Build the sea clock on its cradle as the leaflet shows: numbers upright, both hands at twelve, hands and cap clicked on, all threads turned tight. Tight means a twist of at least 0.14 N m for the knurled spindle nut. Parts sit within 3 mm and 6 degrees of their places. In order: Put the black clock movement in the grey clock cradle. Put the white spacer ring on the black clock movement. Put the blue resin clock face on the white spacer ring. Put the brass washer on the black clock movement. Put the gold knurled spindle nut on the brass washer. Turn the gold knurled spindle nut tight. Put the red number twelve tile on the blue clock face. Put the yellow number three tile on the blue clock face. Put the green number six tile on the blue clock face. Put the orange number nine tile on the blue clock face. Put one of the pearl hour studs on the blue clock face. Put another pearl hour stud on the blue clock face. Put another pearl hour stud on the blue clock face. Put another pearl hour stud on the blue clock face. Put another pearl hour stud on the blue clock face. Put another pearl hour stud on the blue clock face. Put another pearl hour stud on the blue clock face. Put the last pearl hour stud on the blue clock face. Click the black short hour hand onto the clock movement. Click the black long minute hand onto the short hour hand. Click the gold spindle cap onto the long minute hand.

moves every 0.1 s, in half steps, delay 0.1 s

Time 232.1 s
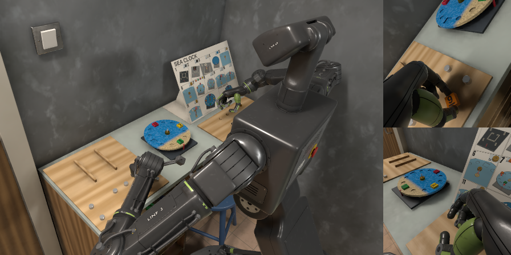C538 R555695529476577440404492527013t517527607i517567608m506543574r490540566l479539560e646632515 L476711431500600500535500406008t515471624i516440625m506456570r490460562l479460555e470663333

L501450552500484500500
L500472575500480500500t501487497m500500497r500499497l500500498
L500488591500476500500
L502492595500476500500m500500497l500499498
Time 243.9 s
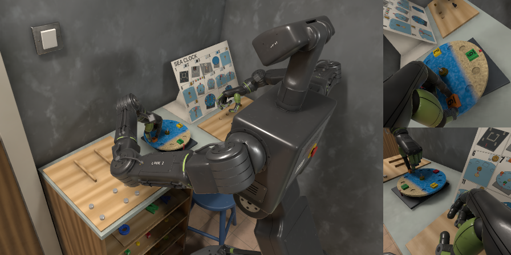C538 R555695529476577440404492527013t517527607i517567608m506543574r490540566l479539560e646631515 L478704488504600496435500424010t515474624i516442626m507456567r491460559l479461554e468662399

L503486497511500512500m500500497r499499498l500499499
L503490497508500506500
L503492497506500505500
Lm500499499r500498499l500499499
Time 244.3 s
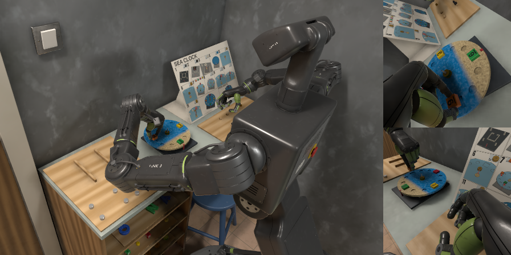C538 R555695529477577440404492527013t517527607i517567608m506543574r490540566l479539560e646631515 L478702488495600504435500424010t515474624i516442626m507456564r490459557l479460552e466662394

L501496496503500503500
hold
hold
hold
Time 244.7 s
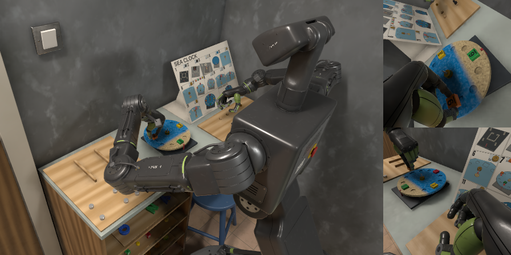C538 R555695529476577440404492527013t517527607i517567608m506543574r490540566l479539560e646631515 L478701487492599507435500424010t515474624i516442626m507455563r490458556l478459551e465662393

L500512500
L500526503500500503500
L502522501
L501510498
